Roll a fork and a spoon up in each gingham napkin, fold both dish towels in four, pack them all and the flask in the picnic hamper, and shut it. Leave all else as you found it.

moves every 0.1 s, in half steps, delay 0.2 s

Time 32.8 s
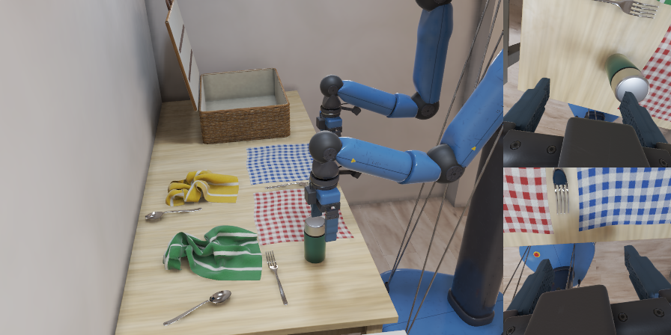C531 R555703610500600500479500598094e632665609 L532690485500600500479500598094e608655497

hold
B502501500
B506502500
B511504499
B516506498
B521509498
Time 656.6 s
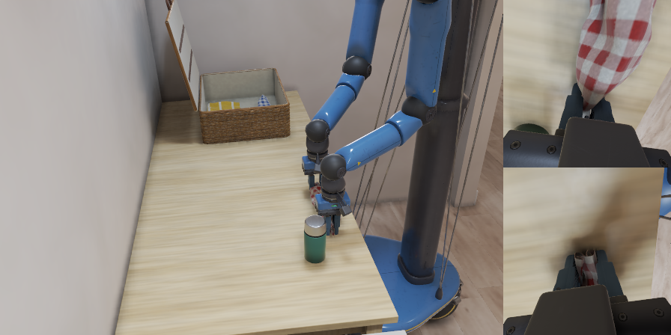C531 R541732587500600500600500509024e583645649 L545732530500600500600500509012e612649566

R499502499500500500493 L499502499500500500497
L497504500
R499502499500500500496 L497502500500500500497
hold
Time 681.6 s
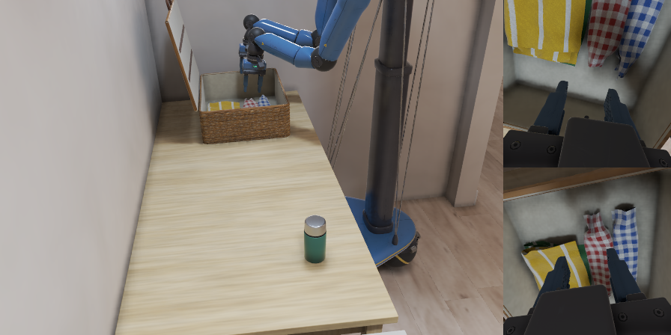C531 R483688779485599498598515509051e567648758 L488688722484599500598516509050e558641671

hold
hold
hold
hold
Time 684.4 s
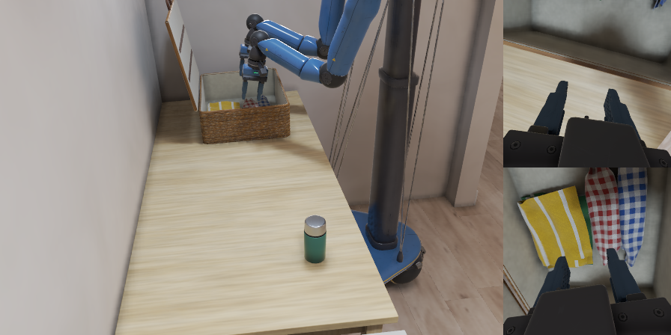C531 R483682751480598498597520510051e568649728 L487682680480598499597520510052e561644635

R524498529 L508498400497500497500
R524498526 L510498398
R525500524 L511498397500500497500
R523500522 L514500394500500497500
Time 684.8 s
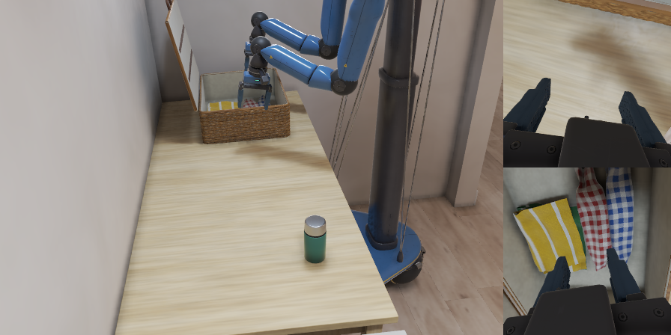C531 R489682757481598498598519509051e570649728 L488682658482598499598518509094e568647626

R523500522500500497500 L514500394497500497500
R523500525 L514500397497500497500
R523500525 L515500399
R522500524 L515498399500500497500
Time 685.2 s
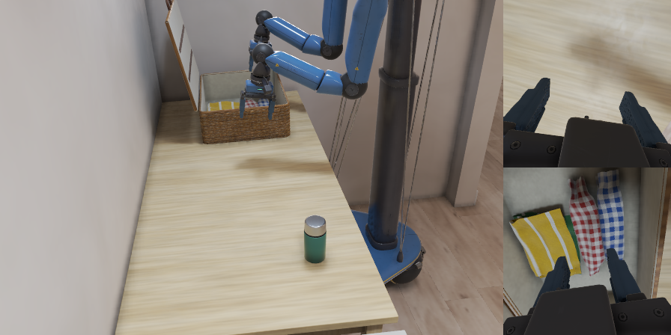C531 R494682762481598498598519509051e572649727 L491681634484599499598516509094e575649620

R520500522501500499500 L515500399499500496500
R520500522 L514500397
R522500521500500497500 L516500396499500496500
R522502521 L517498397
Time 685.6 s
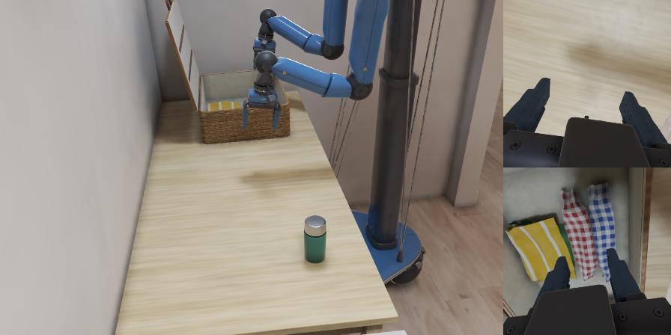C531 R499682767482598498598518509051e573649727 L495681612486599499599514509094e578649618

R522502521500500497500 L517498397
R522502521 L520500397499500496500
R523500522 L520500397
R525500521500502497500 L523500398499498496500
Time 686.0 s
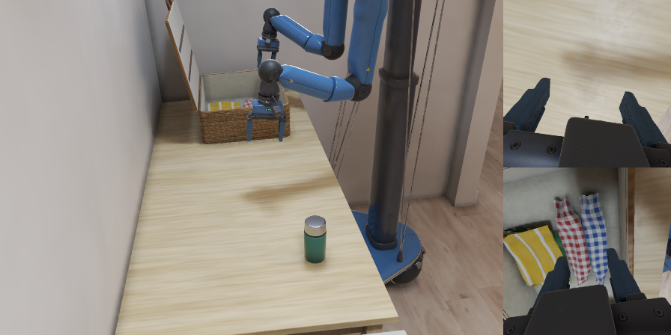C531 R504682772484599498598516509051e573649727 L498681589488599499599512509094e577649616

R523502519502500496500 L525500398
R523502519502500496500 L528502398499500496500
R526502519 L530502399
R526502519500500497500 L532502399499500496500
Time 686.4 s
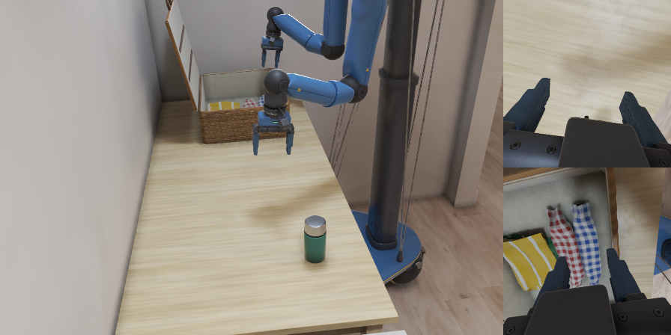C531 R510683777486599498599515509051e574649726 L505681564491600500599509509094e571648608

R526504519 L535502400499500496500
R527504521502500496500 L537504401499500496500
R530504521 L538506402499500496500
R534504523500500497500 L538506402499500496500
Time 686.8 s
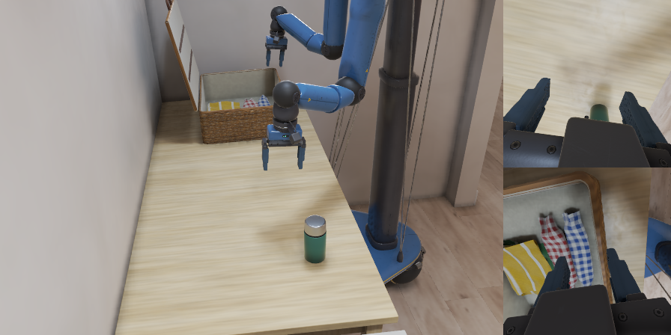C531 R515683781487599498599513509051e574649726 L511682545493600500599507509094e568646601

R539508524502500496500 L539510404497500494500
R544510527502500496500 L541514408
R547512527502500496500 L539518418499500496500
R548514526502500496500 L537522428
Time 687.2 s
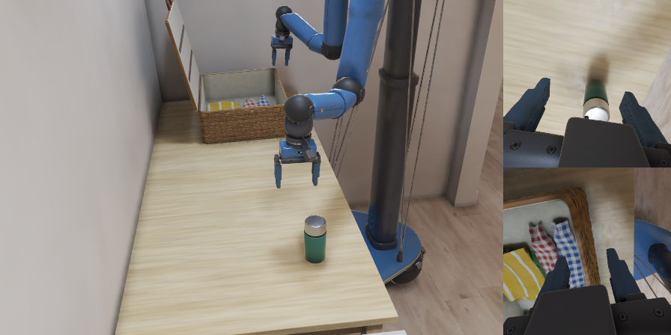C531 R522685786490599499599510509051e574649726 L520684524497600500600503509094e565642589

R543512523 L532520443499498496500
R533510518500500497500 L524516459
R518506511 L511508476499500499500
hold
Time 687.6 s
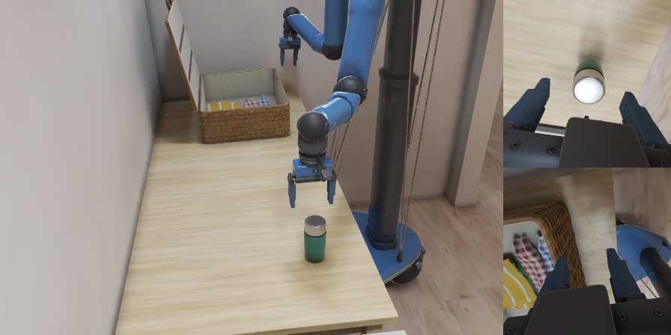C531 R532687792492600499599508509051e575649725 L528689508499600500600501509094e564638579

hold
hold
L500514497
L500532492
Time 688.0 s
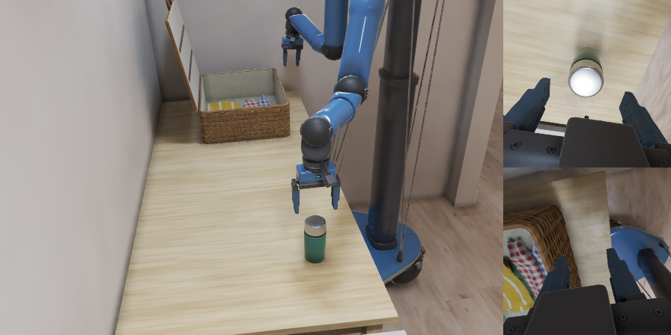C531 R535688793493600499599507509051e575649725 L530690505500600500600500509094e564636577

L502548493
L502560496
L499564499
L499562499
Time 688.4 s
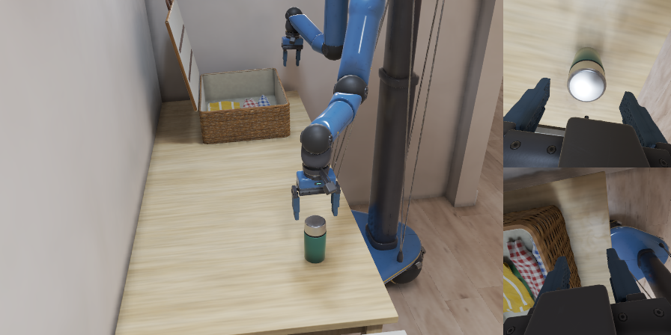C531 R535688793493600499599507509051e575649725 L530696504500600500600500509094e564636576

R500500500 L500548500
L500532500
L500516500
hold
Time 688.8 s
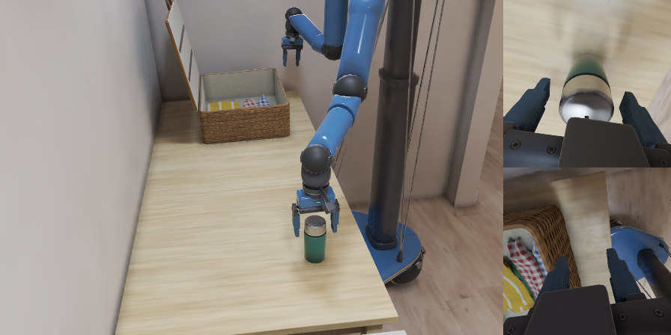C531 R535688793493600499599507509051e575649725 L530710503500600500600500509094e563634574

hold
L501498501500500500460
L501500501500500500460
L500500500500500500460
hold
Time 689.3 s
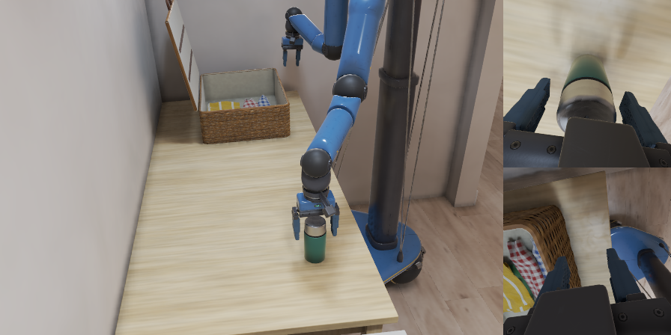C531 R535688793493600499599507509051e575649725 L530712503500600500600500509094e563634574

hold
L500500500500500500460
L500498500500500500460
L501498501500500500490
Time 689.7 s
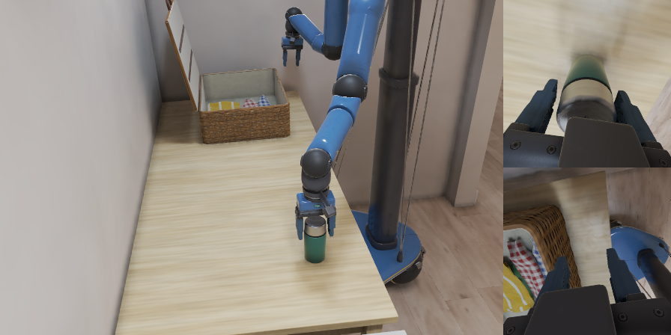C531 R535688793493600499599507509051e575649725 L530712503500600500600500509068e563634574

L501498501500500500490
L500498500500500500490
hold
hold
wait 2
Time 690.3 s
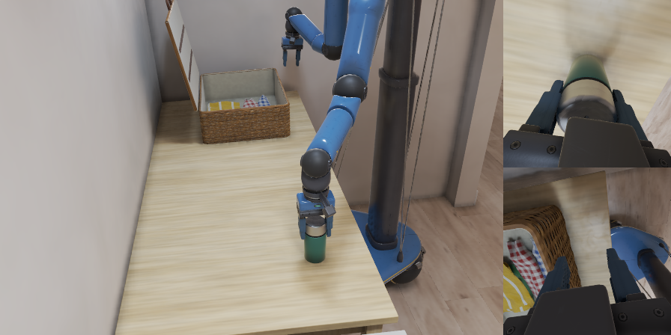C531 R535688793493600499599507509051e575649725 L530712503500600500600500509061e563634574

hold
L499478501
L497456506
L491444511
L485440519
L473446536
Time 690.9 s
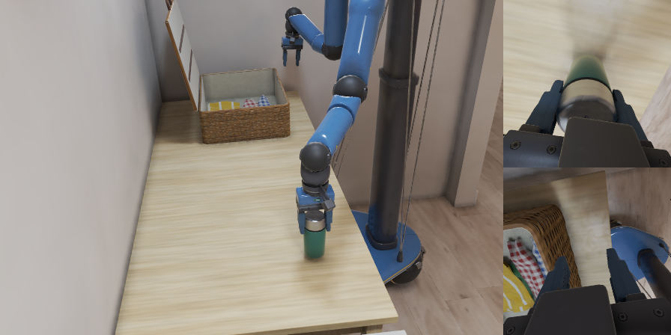C531 R535688793493600499599507509051e575649725 L529706504500600500600500509061e563635575

L461456549
L451464562
L445468570
L449474574
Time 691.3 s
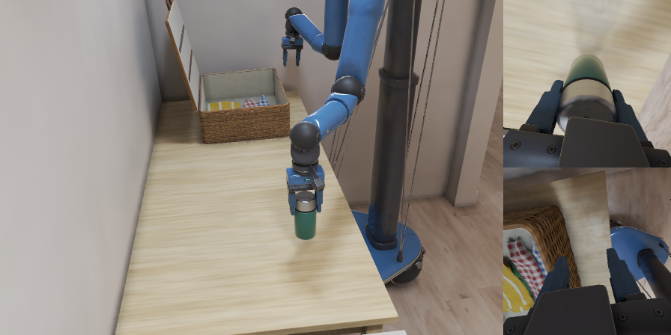C531 R535688793493600499599507509051e575649725 L522695513500600500600500509061e563638581

L453478573
L458480569
L459482568500500503500
L459486568
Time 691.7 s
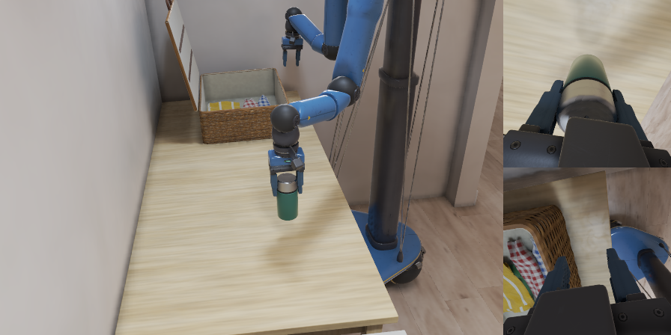C531 R535688793493600499599507509051e575649725 L511690529500600500600500509061e561641590

L460488569
L460486569
L459488570501500501500
L460490572
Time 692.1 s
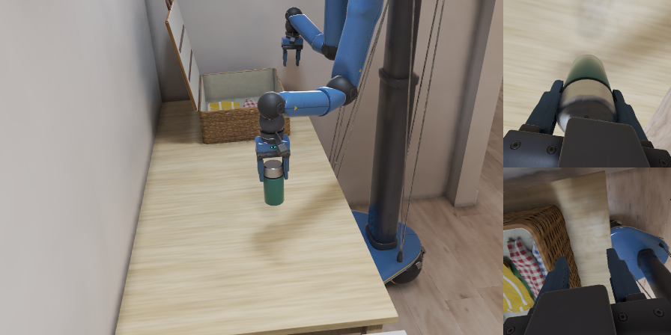C531 R535688793493600499599507509051e575649725 L502687544499600499600501509061e561643597

L462488573
L463488575500500503500
L464490574
L466492575
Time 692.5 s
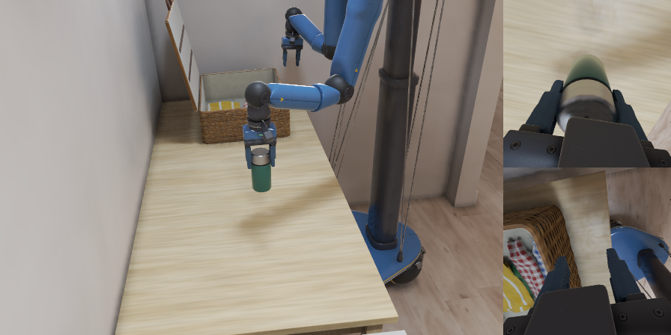C531 R535688793493600499599507509051e575649725 L493685560499600499600502509061e560644602

L467490576
L470488577
L474488575501500501500
L477488575500500503500
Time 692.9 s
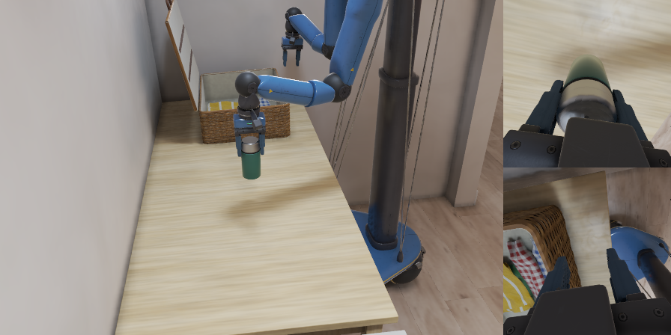C531 R535688793493600499599507509051e575649725 L485684577498600499600502509061e558645607

L480486576
L481486577
L484484577501500501500
L488484579501500504500
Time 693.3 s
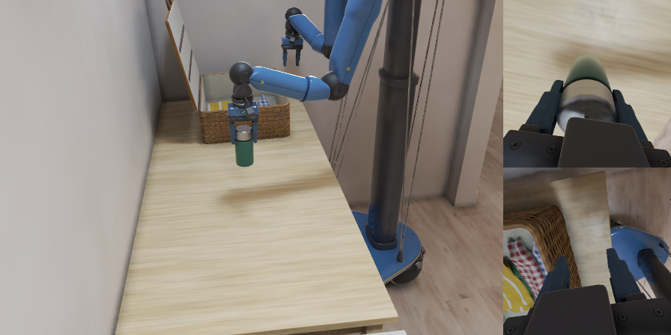C531 R535688793493600499599507509051e575649725 L480682594497600499599503509061e557645612

L488484579
L488484579
L490482580500500503500
L492482580
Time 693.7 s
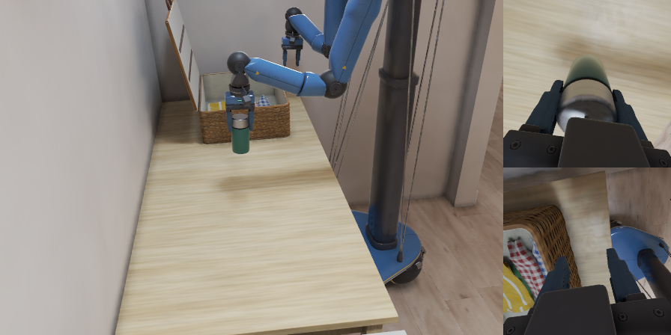C531 R535688793493600499599507509051e575649725 L477679611495600499599505509061e557645616

L494482579
L494482579501502501500
L494482579
L495482580500500503500
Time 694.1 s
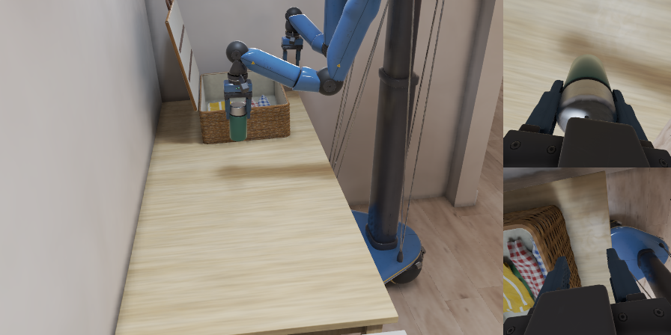C531 R535688793493600499599507509051e575649725 L475675629494600499599507509061e554644621

L495484580
L498486581501500501500
L500484579
L504486578
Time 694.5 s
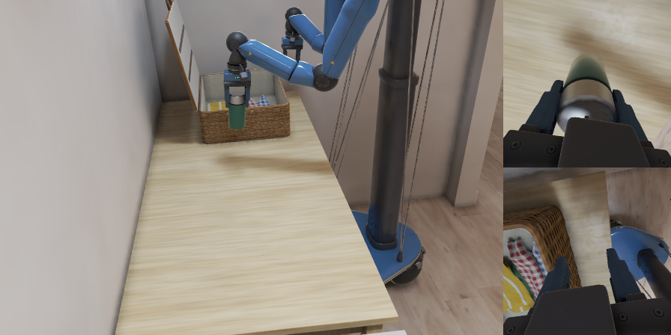C531 R535688793493600499599507509051e575649725 L474672647492600498599508509061e551643627

L508486580
L511486580501500499500
L512488581
L514492580500500497500
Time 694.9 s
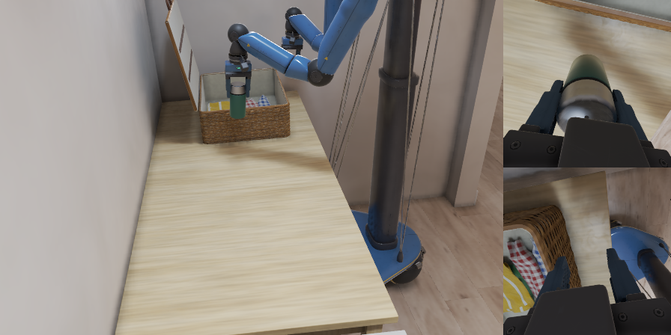C531 R535688793493600499599507509051e575649725 L475670665492600499599508509061e548641634

L514496580500500494500
L515498581
L515498578502500496500
L515498573502500496500
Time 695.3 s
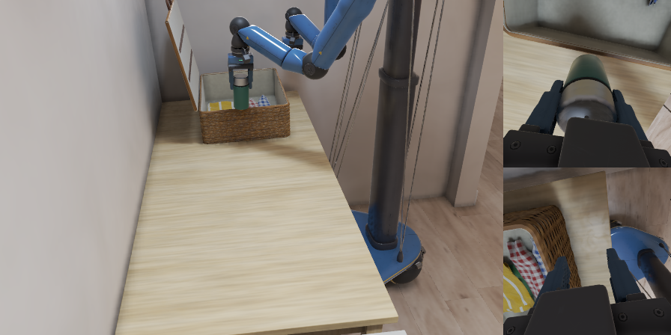C531 R535688793493600499599507509051e575649725 L478669682495600499599505509061e545637642

L513500564502500496500
L512502551502500496500
L508504536502500496500
L503502519
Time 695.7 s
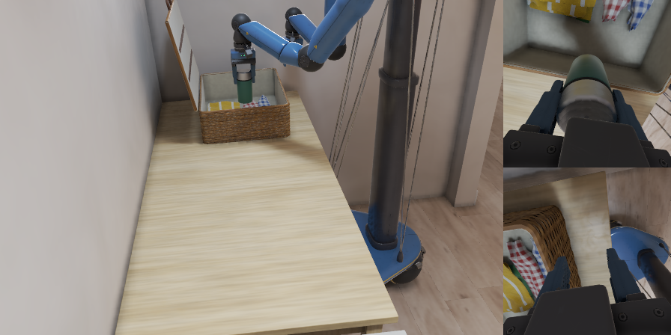C531 R535688793493600499599507509051e575649725 L481670698498600499600502509061e543633650

hold
hold
hold
hold
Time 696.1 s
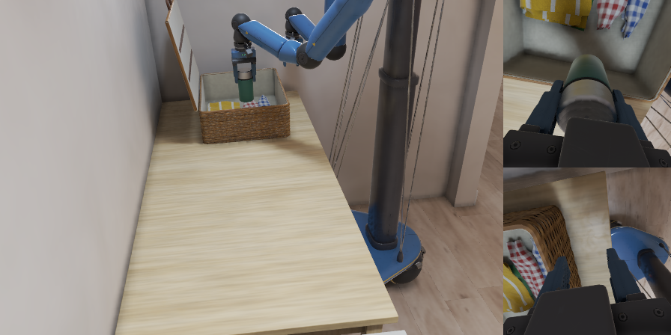C531 R535688793493600499599507509051e575649725 L482671702500600500600500509061e542631653

hold
L503498500
hold
L501496499
hold
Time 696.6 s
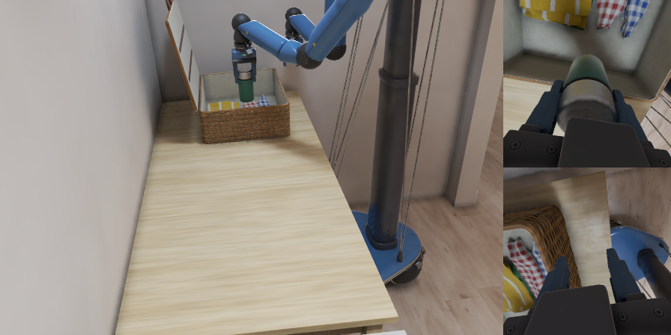C531 R535688793493600499599507509051e575649725 L482671702500600500600500509061e542631653

hold
L501512499
L501530499
L501548499
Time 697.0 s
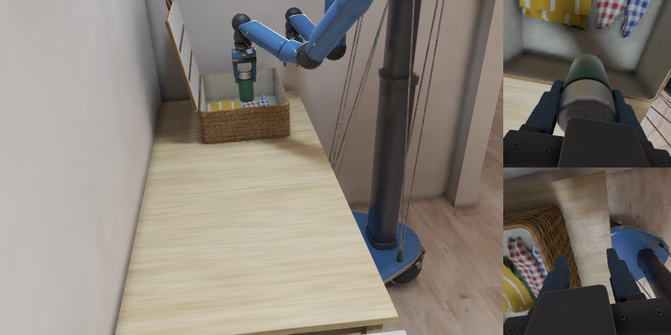C531 R535688793493600499599507509051e575649725 L482671701500600500600500509061e542631653

L500556500
L500562500
L500562500
L501562499
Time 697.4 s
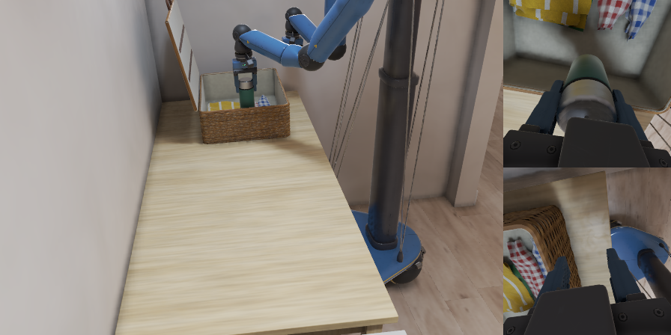C531 R535688793493600499599507509051e575649725 L482683701500600500600500509061e544633651

L501560499
L501556499
L500550500
L500538500
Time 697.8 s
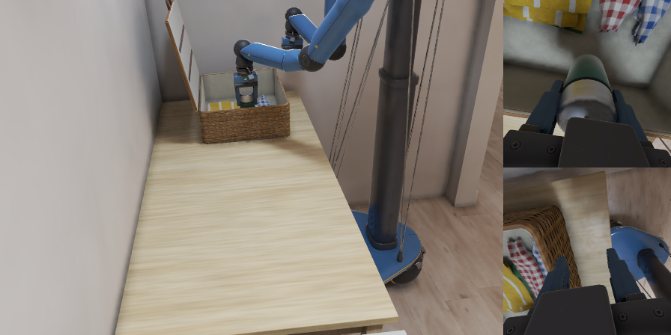C531 R535688793493600499599507509051e575649725 L482697701500600500600500509061e544633651

L500526500500502500500
L500512500
L500502500
hold
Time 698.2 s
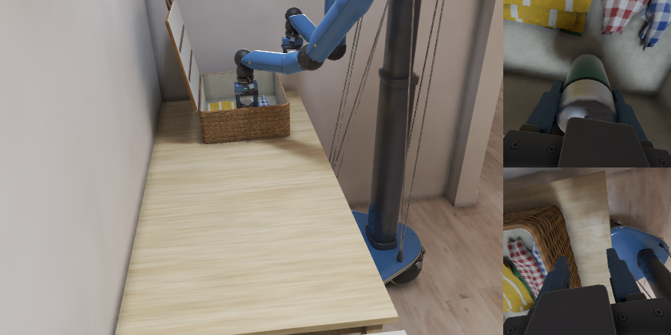C531 R535688793493600499599507509051e575649725 L482706701500600500600500509061e543632652

hold
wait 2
L501500501
L501502501
L501502499
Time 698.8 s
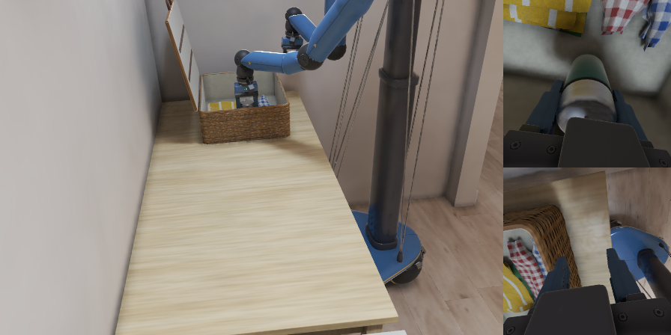C531 R535688793493600499599507509051e575649725 L482706701500600500600500509061e543632652

L501502499
L500504500
L500504500
L500502500
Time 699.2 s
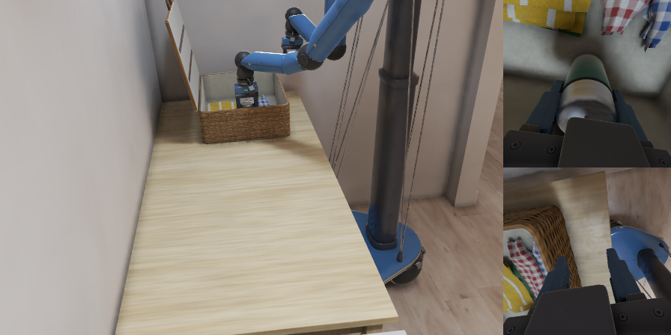C531 R535688793493600499599507509051e575649725 L482707701500600500600500509061e543632652

L500504500501498501500
L500504500
L503504500
L501502501
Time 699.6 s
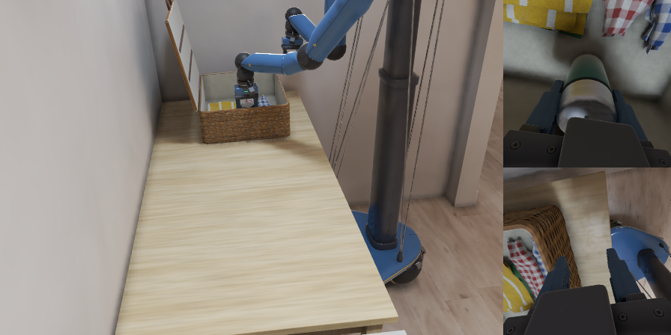C531 R535688793493600499599507509051e575649725 L482709701500600500600500509061e543632652

L500502500
L500502500
L500502500
L500504500
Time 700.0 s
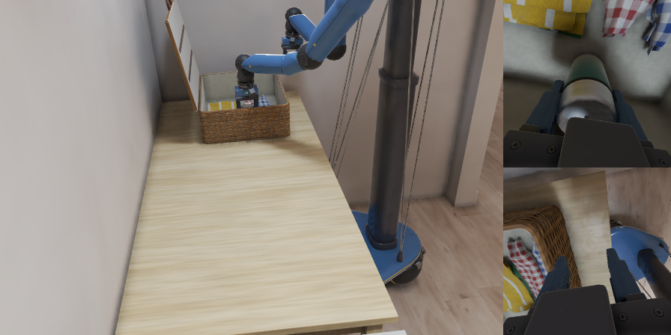C531 R535688793493600499599507509051e575649725 L482710701500600500600500509061e543632652

L500506500
L500498500500500500500
hold
hold
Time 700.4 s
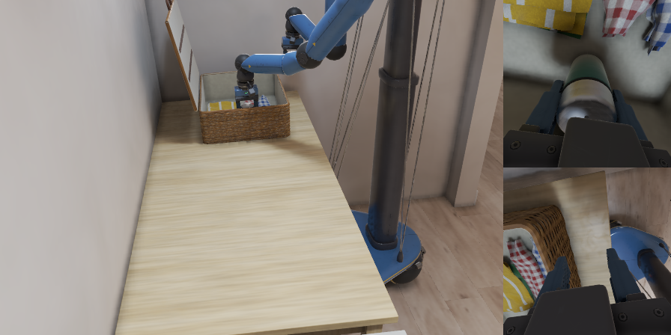C531 R535688793493600499599507509051e575649725 L482710701500600500600500509061e542631653

hold
hold
hold
L501500499500500500525
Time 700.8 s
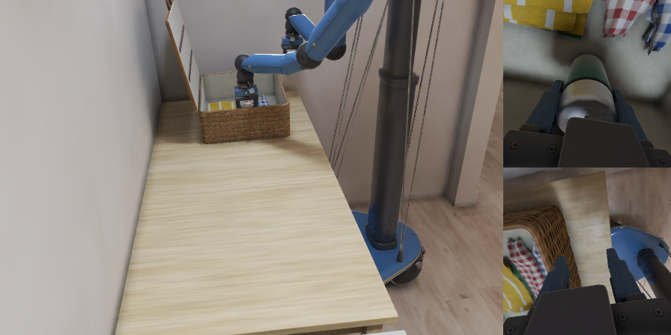C531 R535688793493600499599507509051e575649725 L482710701500600500600500509061e542631653

hold
hold
hold
hold
hold
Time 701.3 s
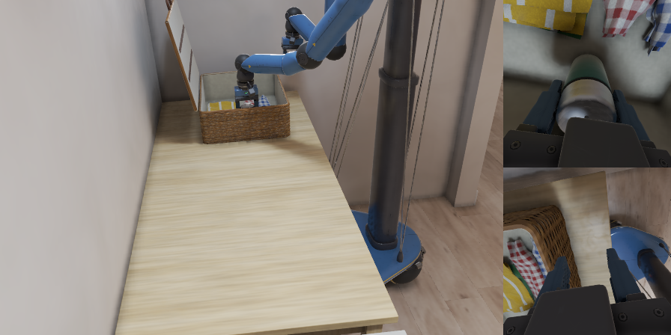C531 R535688793493600499599507509051e575649725 L482710701500600500600500509072e542631653

hold
hold
L500492500
L500476500
L500458500
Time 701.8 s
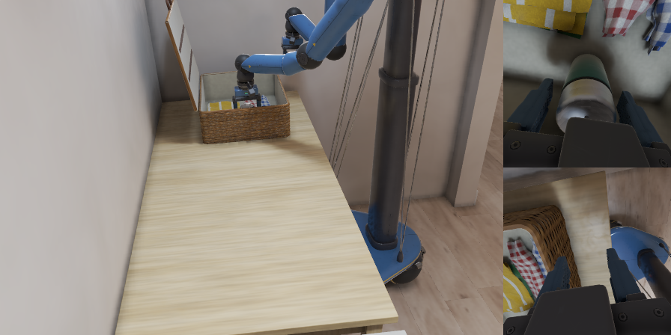C531 R535688793493600499599507509051e575649725 L482710701500600500600500509086e542631652

L501440499
L501430499
L500428497503500500500
L497428494508500500500
